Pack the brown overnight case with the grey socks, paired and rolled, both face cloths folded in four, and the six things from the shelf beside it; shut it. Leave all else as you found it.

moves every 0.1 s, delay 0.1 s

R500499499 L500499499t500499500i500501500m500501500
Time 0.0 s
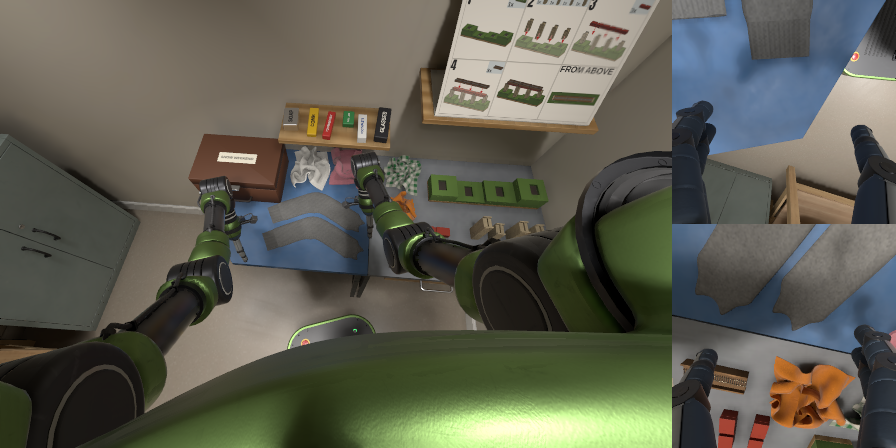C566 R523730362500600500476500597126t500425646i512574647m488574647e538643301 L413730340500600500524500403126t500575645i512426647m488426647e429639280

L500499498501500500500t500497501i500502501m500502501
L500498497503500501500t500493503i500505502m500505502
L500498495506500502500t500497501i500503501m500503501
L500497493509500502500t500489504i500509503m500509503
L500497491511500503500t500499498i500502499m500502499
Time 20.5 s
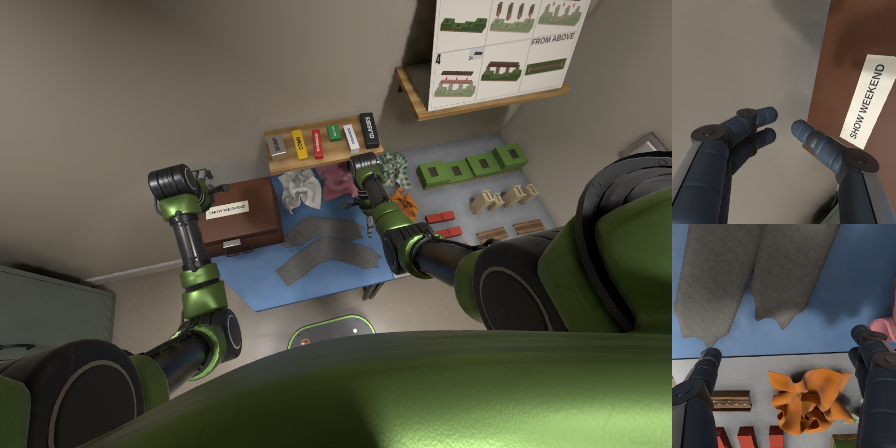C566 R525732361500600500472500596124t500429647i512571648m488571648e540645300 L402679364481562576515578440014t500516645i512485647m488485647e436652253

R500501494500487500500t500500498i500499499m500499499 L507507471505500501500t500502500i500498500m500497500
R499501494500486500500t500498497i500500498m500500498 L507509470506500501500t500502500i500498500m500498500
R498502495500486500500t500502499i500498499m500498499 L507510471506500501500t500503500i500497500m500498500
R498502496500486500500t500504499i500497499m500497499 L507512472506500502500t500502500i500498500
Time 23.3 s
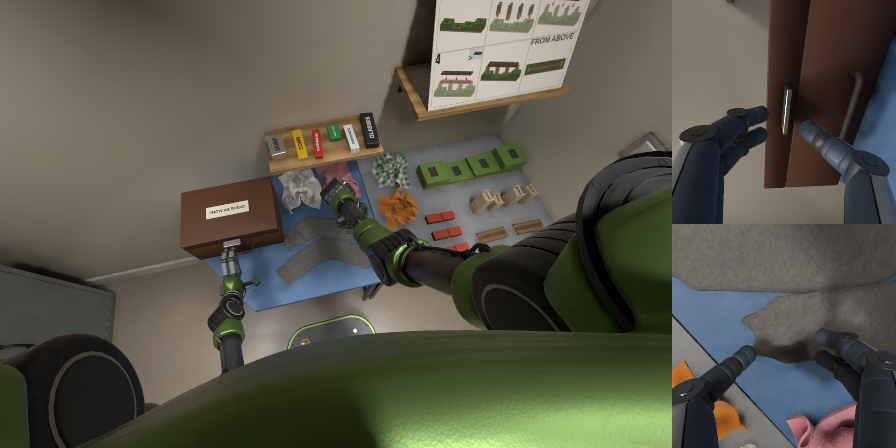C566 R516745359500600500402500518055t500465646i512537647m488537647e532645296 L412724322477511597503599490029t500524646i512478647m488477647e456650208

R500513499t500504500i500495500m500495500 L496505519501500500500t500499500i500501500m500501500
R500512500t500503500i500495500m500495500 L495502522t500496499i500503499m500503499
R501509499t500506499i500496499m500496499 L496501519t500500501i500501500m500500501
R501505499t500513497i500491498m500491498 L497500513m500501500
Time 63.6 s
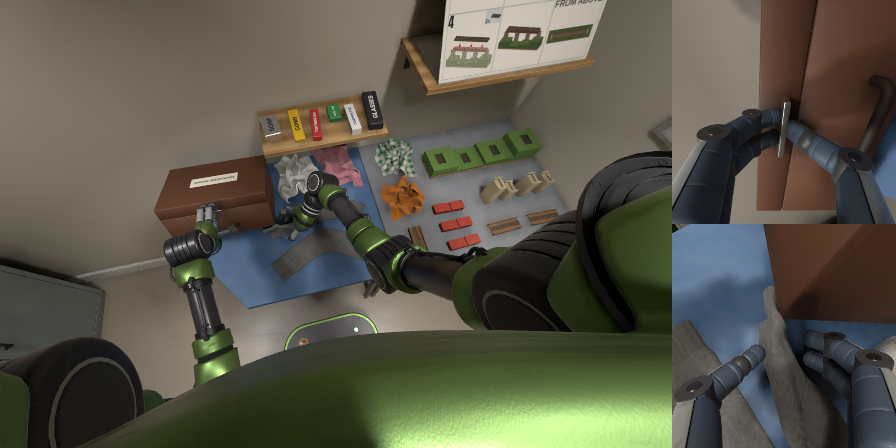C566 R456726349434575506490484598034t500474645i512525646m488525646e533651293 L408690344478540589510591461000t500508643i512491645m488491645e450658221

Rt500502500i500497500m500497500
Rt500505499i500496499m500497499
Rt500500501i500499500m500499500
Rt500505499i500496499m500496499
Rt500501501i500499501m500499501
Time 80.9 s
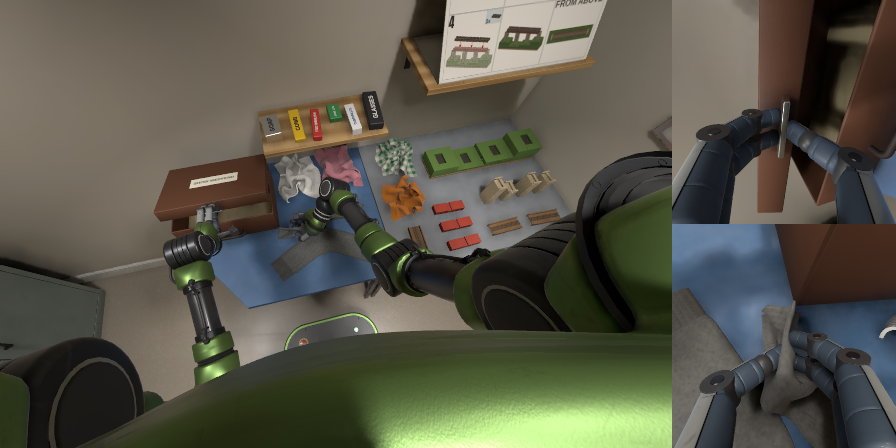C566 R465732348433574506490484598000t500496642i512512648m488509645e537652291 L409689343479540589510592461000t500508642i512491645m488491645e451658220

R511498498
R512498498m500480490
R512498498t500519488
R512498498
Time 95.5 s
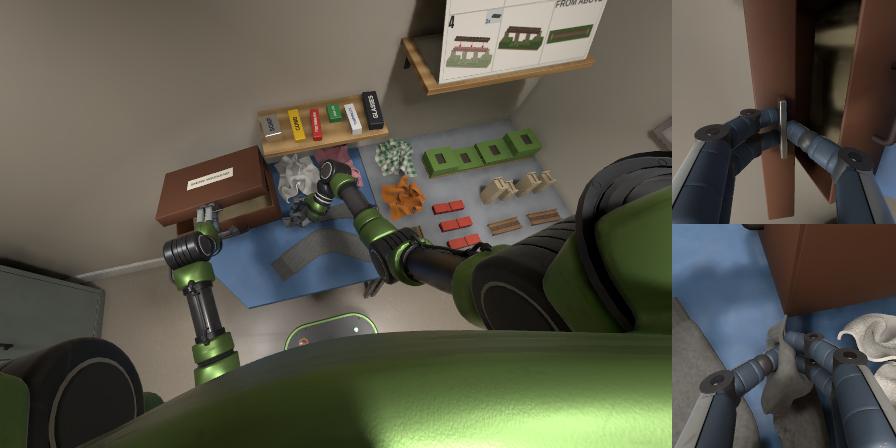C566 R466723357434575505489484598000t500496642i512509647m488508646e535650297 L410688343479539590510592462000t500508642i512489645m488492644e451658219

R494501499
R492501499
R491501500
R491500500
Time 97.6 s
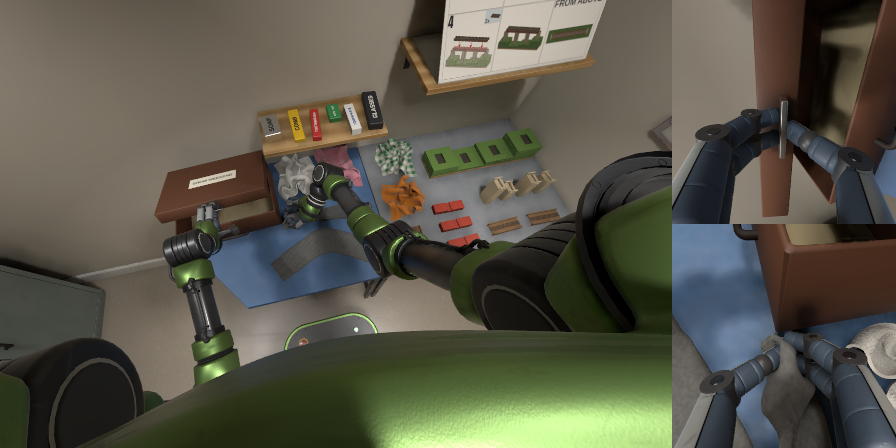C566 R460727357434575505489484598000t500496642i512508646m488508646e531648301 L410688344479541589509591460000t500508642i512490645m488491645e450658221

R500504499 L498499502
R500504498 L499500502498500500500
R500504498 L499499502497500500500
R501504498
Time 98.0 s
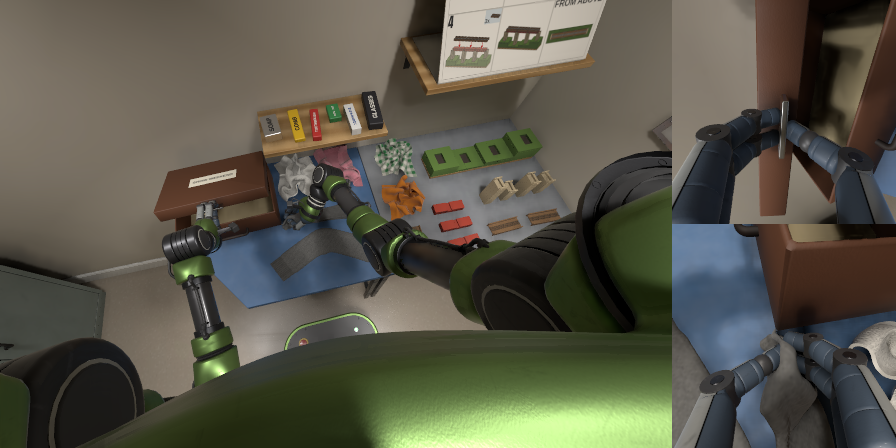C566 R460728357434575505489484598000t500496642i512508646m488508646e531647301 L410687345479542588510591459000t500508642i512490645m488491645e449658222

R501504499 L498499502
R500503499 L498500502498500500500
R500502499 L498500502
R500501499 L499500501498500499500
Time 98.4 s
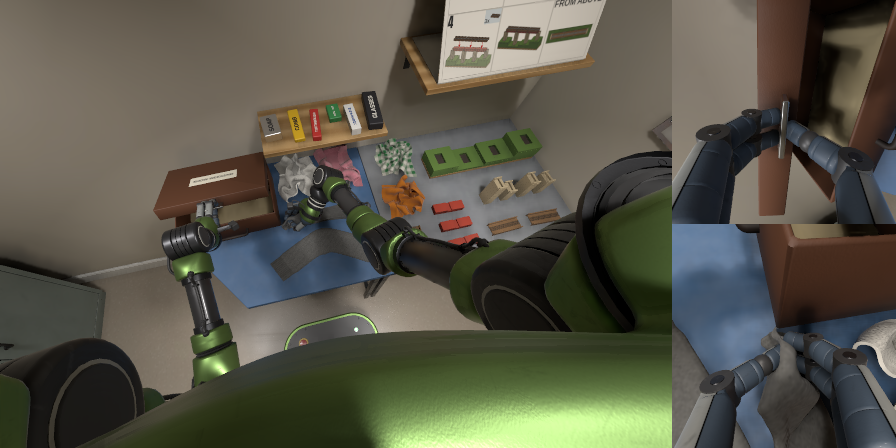C566 R460730356434575505489484598000t500496642i512508646m488508646e530647302 L410686345479544587510590457000t500508642i512490645m488491645e448658224

hold
hold
hold
hold
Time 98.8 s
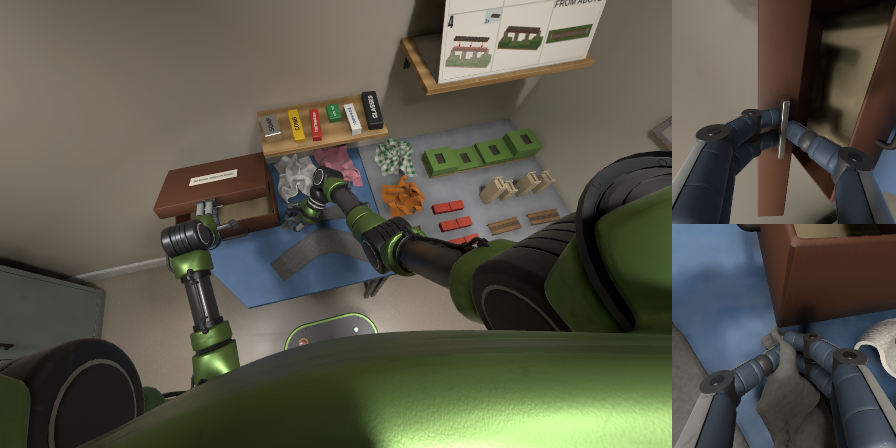C566 R460731356434575505489484598000t500496642i512508646m488508646e530647302 L410686346479545587511589456000t500508642i512490645m488491645e448658225

hold
R500500499
R499500499
R498501498
R498501498
R497501498
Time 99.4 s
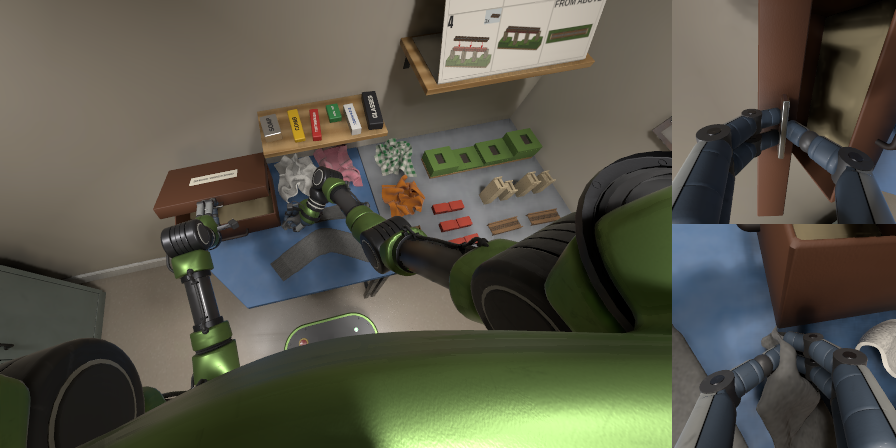C566 R459731356434575505489484598000t500496642i512508646m488508646e530646303 L410686346479545587511589456000t500508642i512490645m488491645e448658225

R497501498
R497502497500501500500 L498501500
R497502497
R497502498
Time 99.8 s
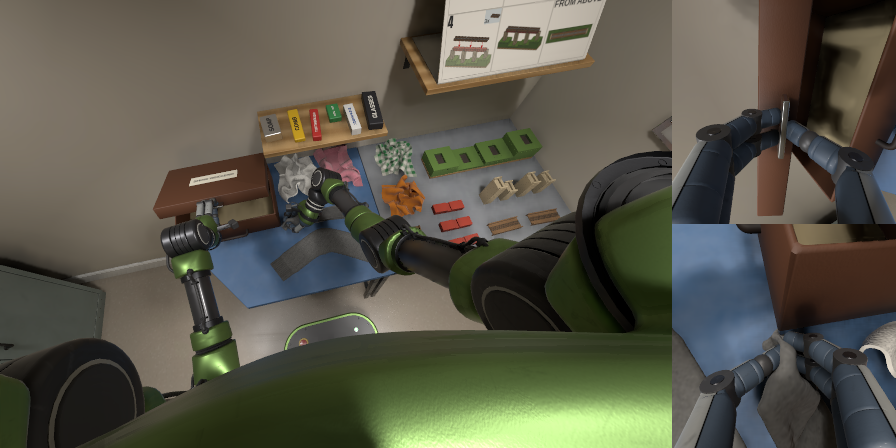C566 R458732355434575505490484598000t500496642i512508646m488508646e529646303 L410686346479545587511589456000t500508642i512490645m488491645e448658225

hold
R499500499
hold
hold
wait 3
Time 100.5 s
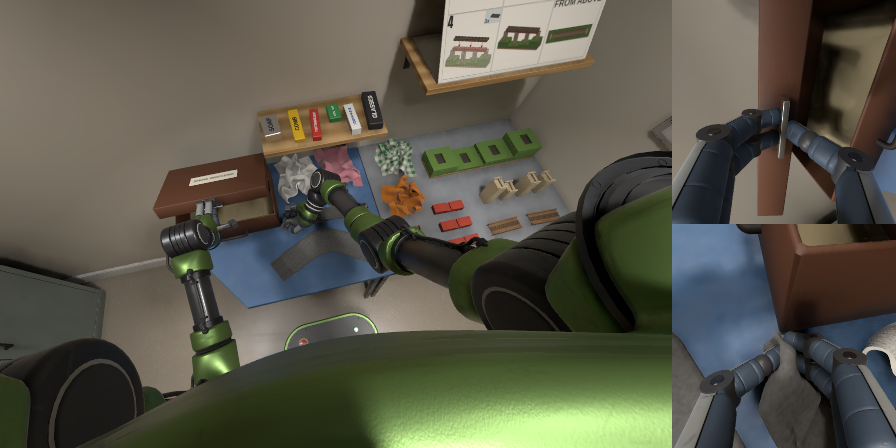C566 R458732355434575506490484598000t500496642i512508646m488508646e529646303 L410686346479545587511589456000t500508642i512490645m488491645e448658225

hold
Rt500519489
Rt500513493i500485493m500485493
Rt500499500i500497498m500497498
R500500500500499500500t500490503i500505500m500505500
R500499500t500489504i500506501m500506501
R500498500t500486503i500510500m500509501
Rt500492502i500506501m500506501
R501498499t500494500i500506500m500506500
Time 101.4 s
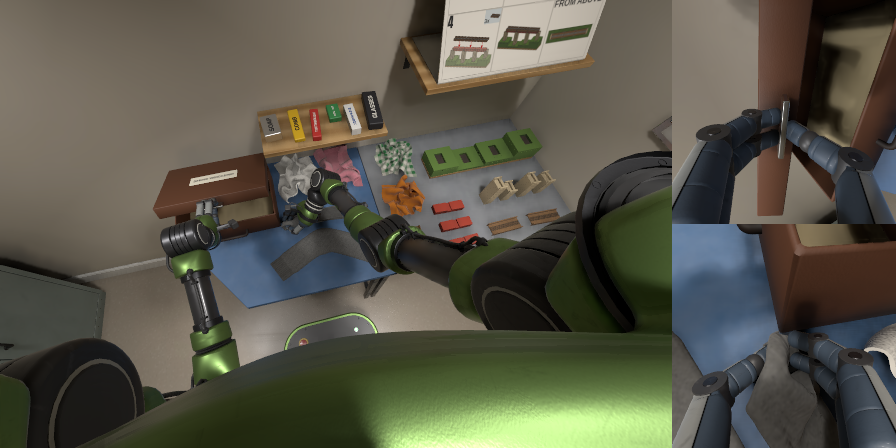C566 R458732355434575505489484598011t500485645i512514647m488514646e529646303 L410686346479545587511589456000t500508642i512490645m488491645e448658225

R501497499
R501496500t500496500i500505500m500505500
R501494500t500497500
R501493500t500495500i500505500m500505500
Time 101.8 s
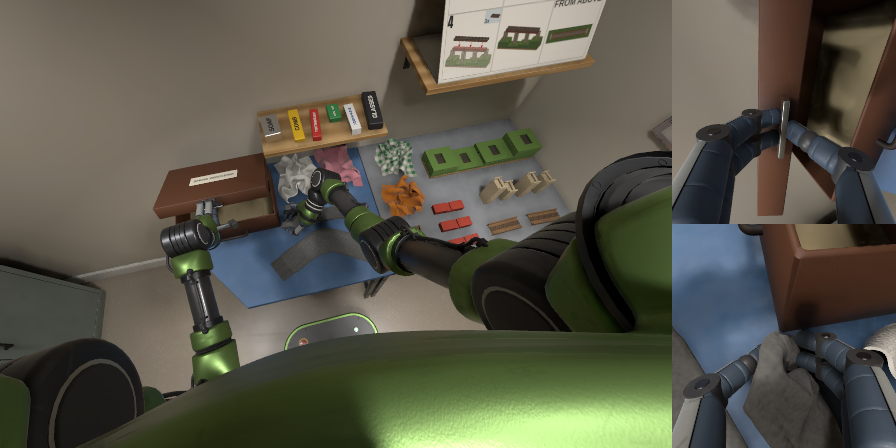C566 R458731355434575505489484598023t500479646i512519647m488519646e529646303 L410686346479545587511589456000t500508642i512490645m488491645e448658225

R501492499
R501492499t500495500i500505500m500505500
R501492499
R501492499t500497500i500504500m500504500
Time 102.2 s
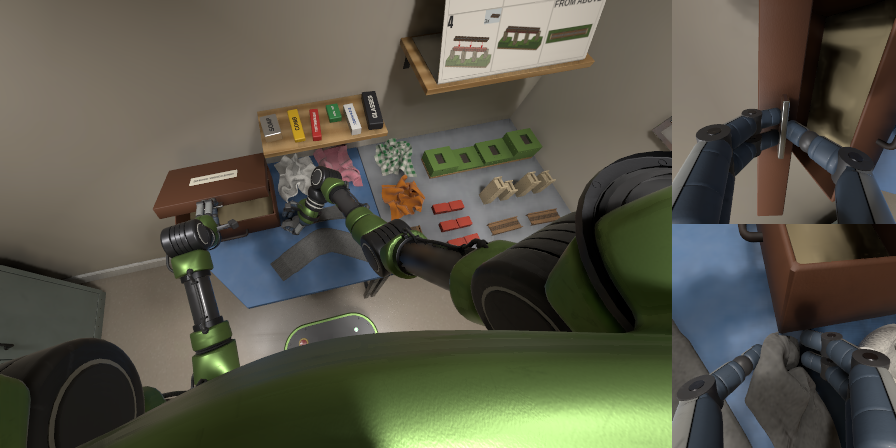C566 R458729355434575505489484598033t500474646i512524647m488524647e530647301 L410686346479545587511589456000t500508642i512490645m488491645e448658225

R501493500
hold
hold
hold
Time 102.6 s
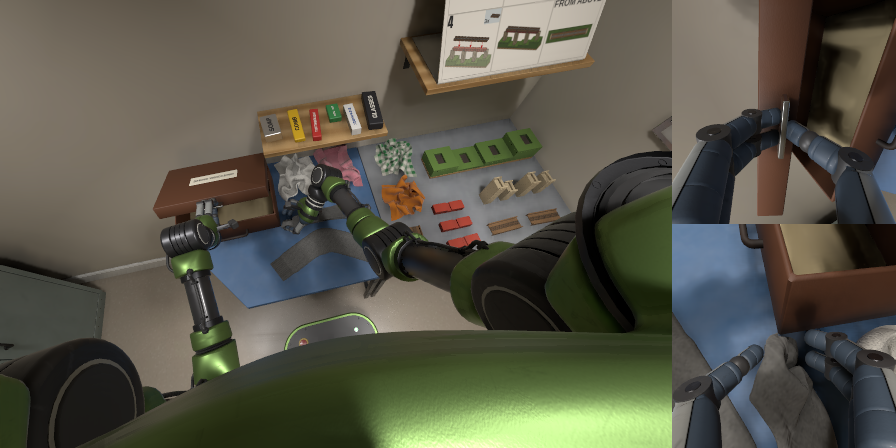C566 R459727355434575505489484598040t500471646i512528647m488528647e531648300 L410686346479545587511589456000t500508642i512490645m488491645e448658225

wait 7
R499500499
hold
hold
hold
hold
hold
Lt500481490i500515492m500516492
L498500501t500485493i500513494m500514494
L498500501499499500500t500489495i500509496m500510496
L498498502t500496499i500503499m500504499
L498496503t500501500i500499500m500499500
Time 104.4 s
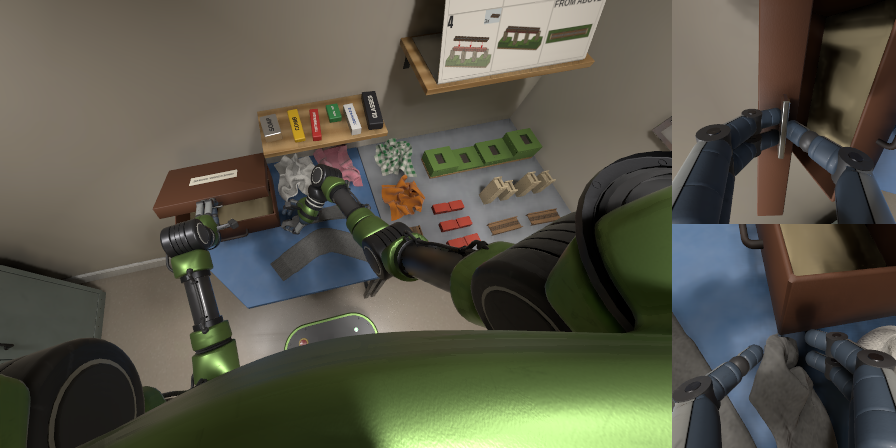C566 R459727355434575505489484598040t500471646i512528647m488528647e531648300 L409686346479546586511589456001t500508643i512490645m488491645e448658225

L498494503
L498494504499500499500t500499499
L499494503m500501500
L499493503499500500500
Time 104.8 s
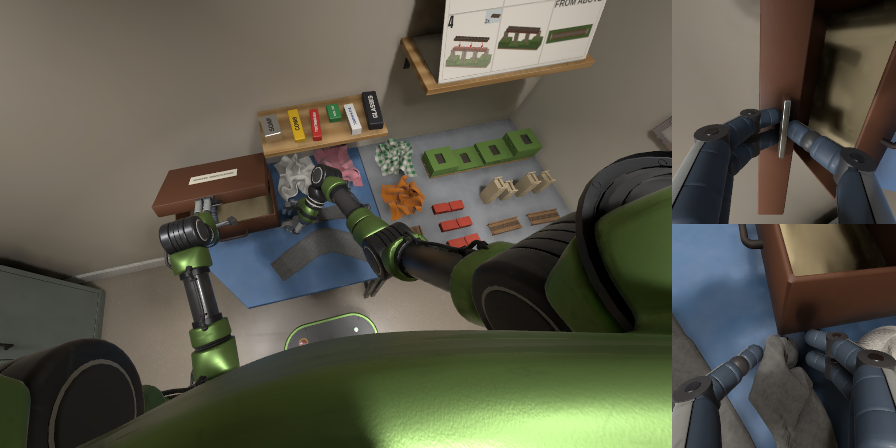C566 R459727355434575505489484598040t500471646i512528647m488528647e531648300 L409684347478546586511589455004t500510643i512489645m488489645e448659227

L500493502498500500500i500501500
L500493502
L500493503t500498499m500502499
L499493503499500500500t500497499
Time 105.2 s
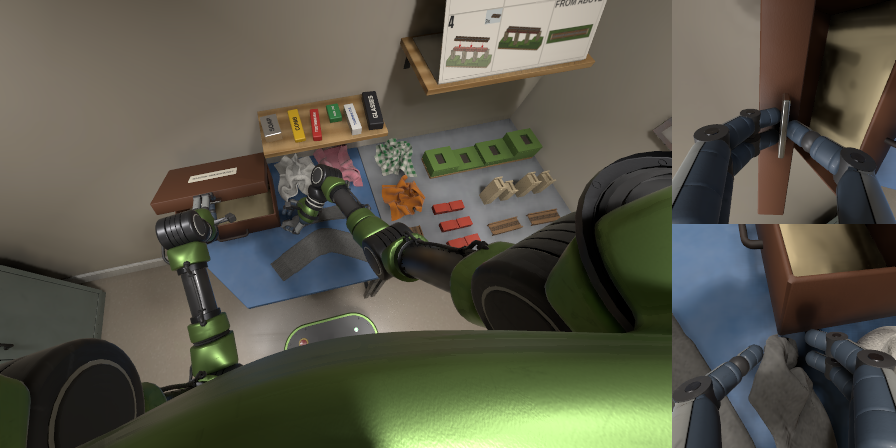C566 R459727355434575505489484598040t500471646i512528647m488528647e531648299 L409682348478548585512588454004t500510643i512489645m488489645e447659229

L499493503i500502500
L500493502499500500500
L500493502t500497499m500502499
L500493503499500499500i500502499
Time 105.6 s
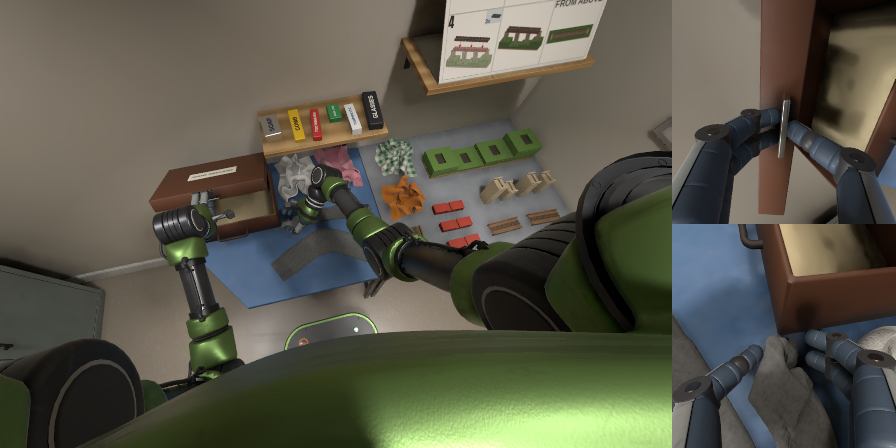C566 R459727355434575505489484598040t500471646i512528647m488528647e532648299 L409680349479549585512587453003t500510643i512489646m488489645e446659231

L499493503t500496499
L499493503499500499500
L500493503499500500500t500496498
L500493503t500496498m500503499
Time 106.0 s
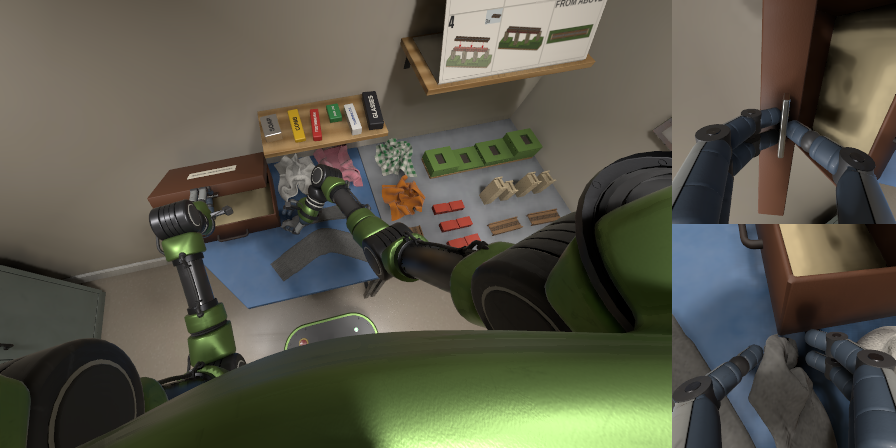C566 R459727355434575505489484598040t500471646i512528647m488528647e532648299 L408678350479550584512587452003t500509643i512489645m488489645e445659233

L500493503499500500500
L499493503499500500500t500496498
R501499499 L499492503498500500500
L500492503i500502498
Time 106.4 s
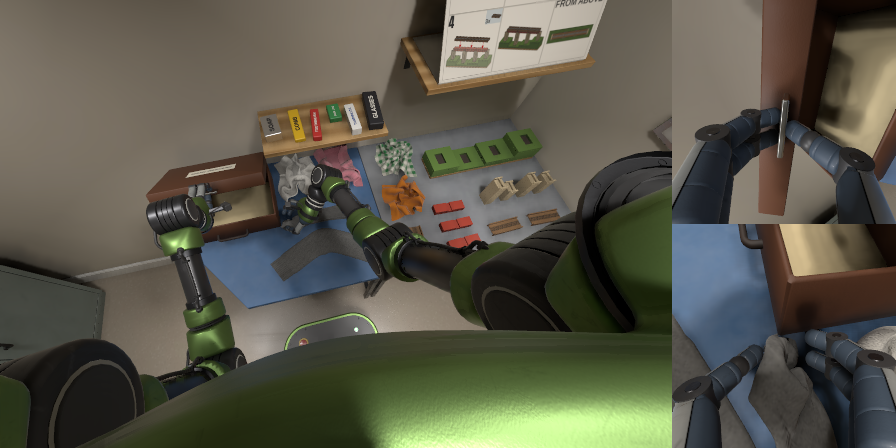C566 R459727355434575505489484598040t500471646i512528647m488528647e532648299 L408676352479551583513586450003t500509643i512489646m488489645e444659236

L500492503
L500493503499500500500m500504498
L499493503i500503499
L499493503499500499500t500495498
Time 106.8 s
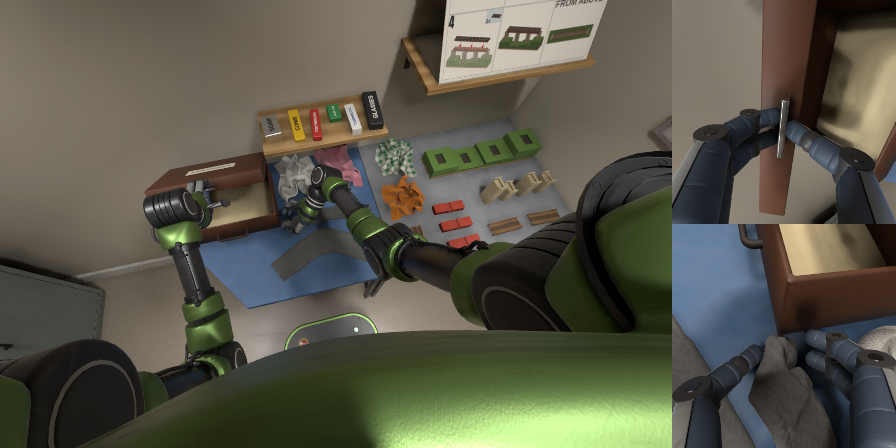C566 R459727355434575505489484598040t500471646i512528647m488528647e532648299 L408674353479552583512585449003t500509643i512489645m488489645e443659239

L500493503
L500493503499500500500
L500493503499500500500
L499493503499500500500i500503499
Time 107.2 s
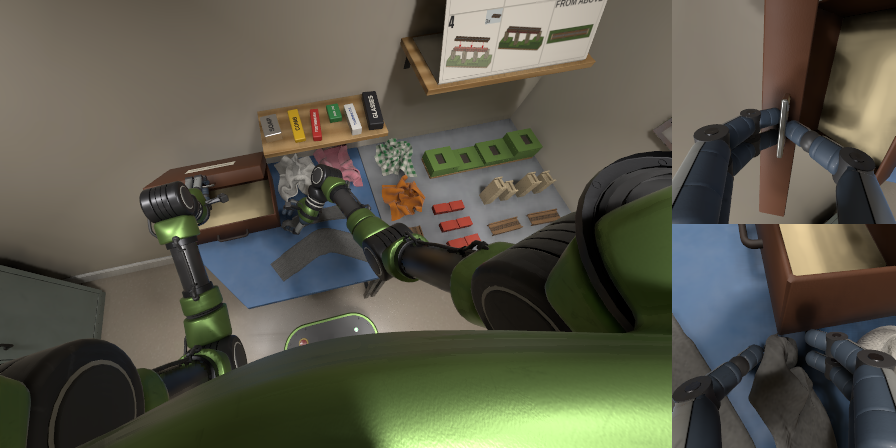C566 R459727355434575505489484598040t500471646i512528647m488528647e532648299 L407672355480554582513584448003t500509643i512489645m488490645e442659242

L499493503m500505499
L500493503499500500500
L500493503m500505498
L500493503
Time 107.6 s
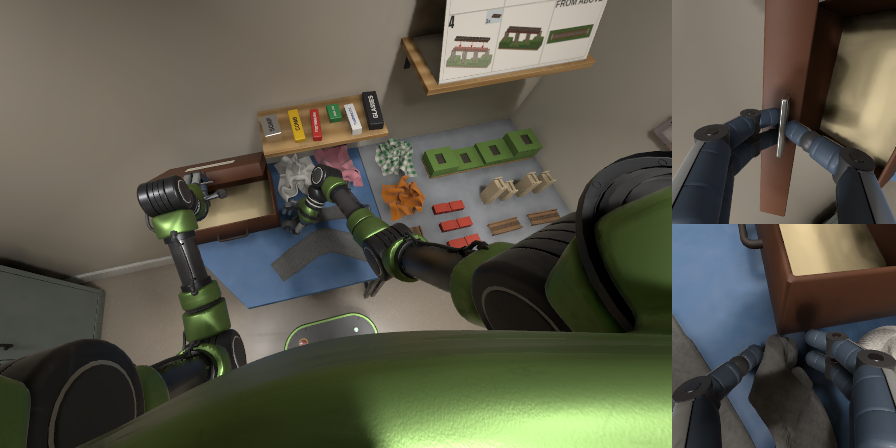C566 R459727355434575505489484598040t500471646i512528647m488528647e532648299 L407670356480555581513584447003t500509643i512489645m488490646e442658245

L499493503
L499493503
L500493503499500500500t500494497i500504499
L500493503
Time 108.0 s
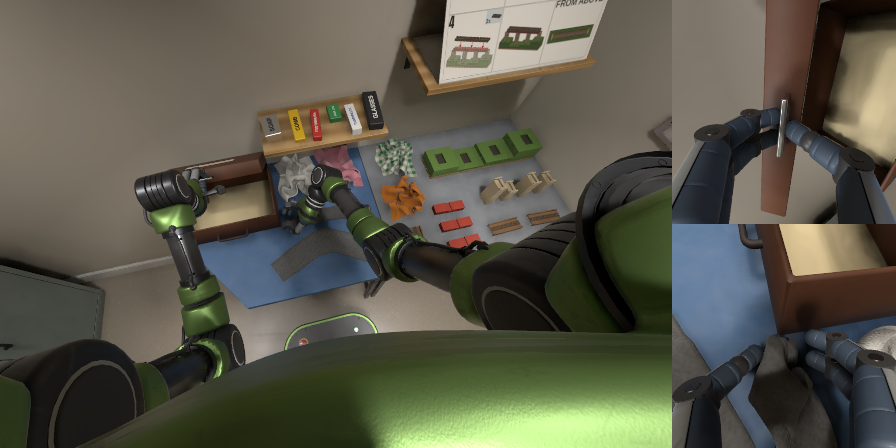C566 R459727355434575505489484598040t500471646i512528647m488528647e532648299 L406669358480555581513583446002t500509643i512489645m488490645e441658247

L499493504
L499493503
L500493503
L500493503m500505497
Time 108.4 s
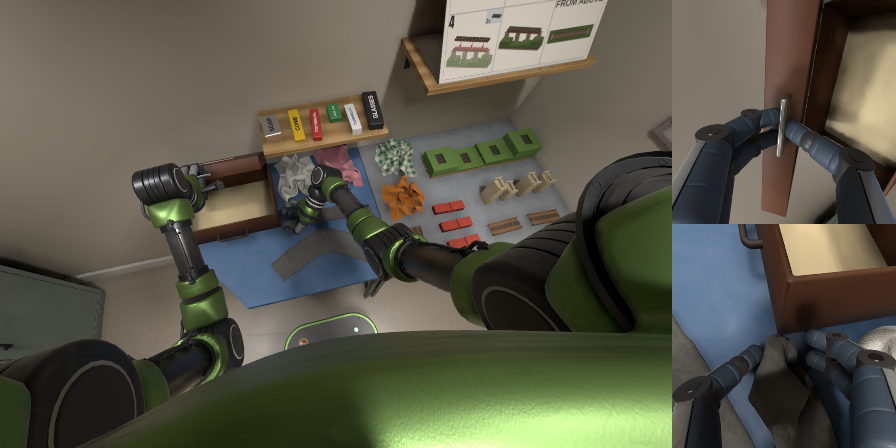C566 R459727355434575505489484598040t500471646i512528647m488528647e532648299 L406667360480556580513583446002t500509642i512490645m488490645e440657250

L499493504
L499493503499500499500
L500493503
L500493503
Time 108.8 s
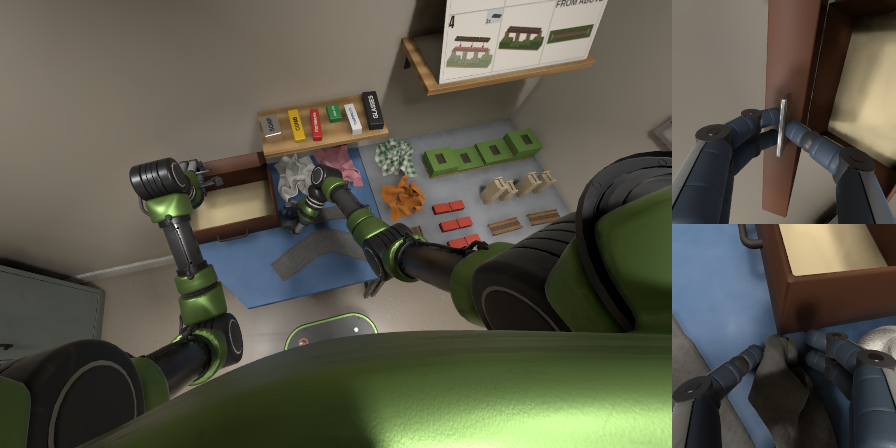C566 R459727355434575505489484598040t500471646i512528647m488528647e532648298 L406665362480556580513583445002t500509642i512490645m488490645e439657252

L499493504t500493497
L499493504
L500493504
L500493503
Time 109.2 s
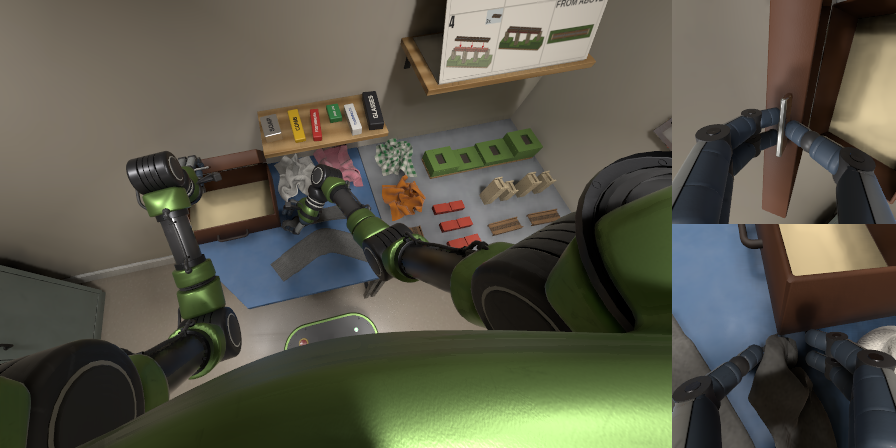C566 R459727355434575505489484598040t500471646i512528647m488528647e532648298 L405664364480557580514582445002t500509643i512490645m488490645e438656255

L500493503
L499493503499500500500i500503498
L499493504
L499493504
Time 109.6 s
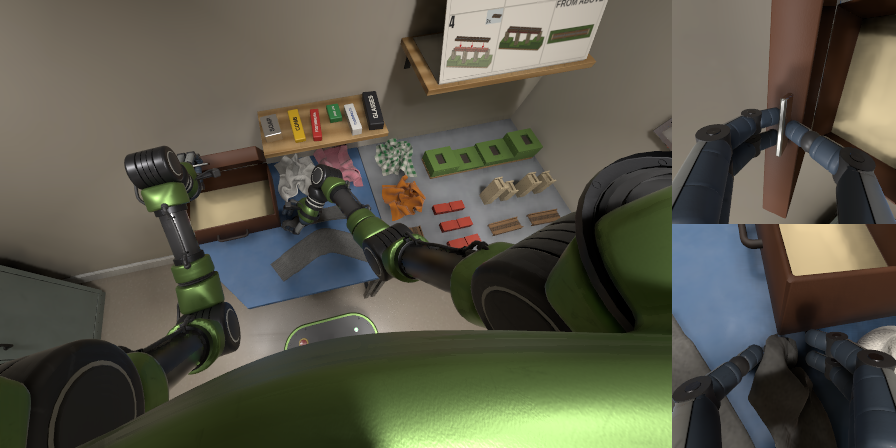C566 R459727355434575505489484598040t500471646i512528647m488528647e532648298 L405662365480557579514582444002t500509643i512490645m488490645e437655258

L500493504
L500493504t500492496
L500493504i500504498
L499493504500500500500
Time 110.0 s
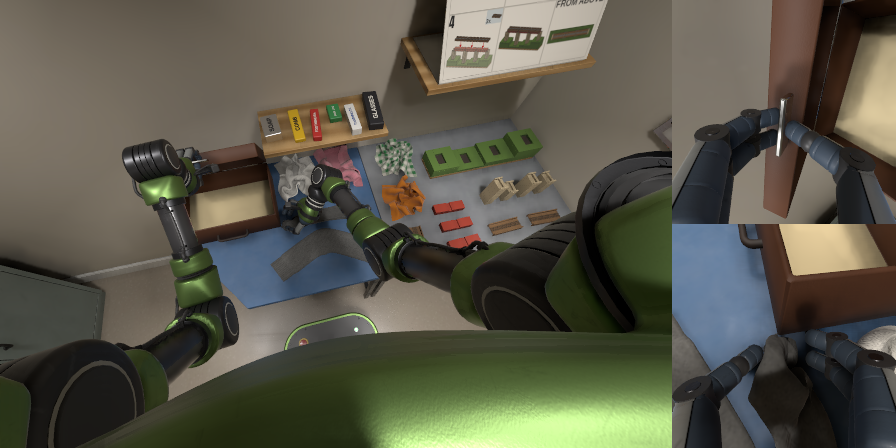C566 R459727354434575505489484598040t500471646i512528647m488528647e532648298 L404661367480558579514581444003t500509643i512489645m488490645e436655260

L499493504
L499493504
L500493504m500506497
L500493504500500500500
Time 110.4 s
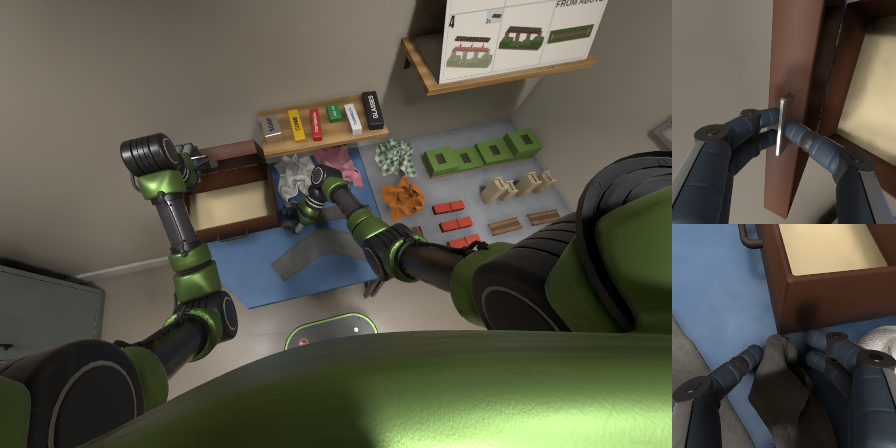C566 R459727354434575505489484598040t500471646i512528647m488528647e532648298 L404660370481559579514581443002t500509642i512489645m488490645e436654263

L499493504499500500500
L499493504
L499494504
L499494504m500507498
